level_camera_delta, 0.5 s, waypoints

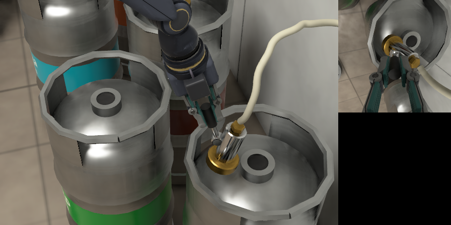R 56 658 632, 28 96 6, 94 -29 20, 17. Camera 1357, -1 72 70, 100 2 0

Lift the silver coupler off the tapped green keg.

R499524531497531500483
